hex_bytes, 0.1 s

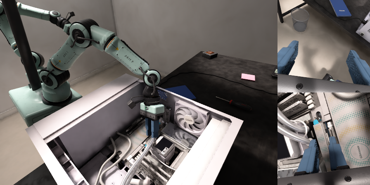R 17 489 398, -4 89 -46, -60 34 72, 23. L -395 256 1049, 78 57 -25, -22 -12 -97, 94. Camera 570, -4 58 81, 100 8 0

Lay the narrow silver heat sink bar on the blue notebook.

80080181B81C7E27B3C12800800800800800800000
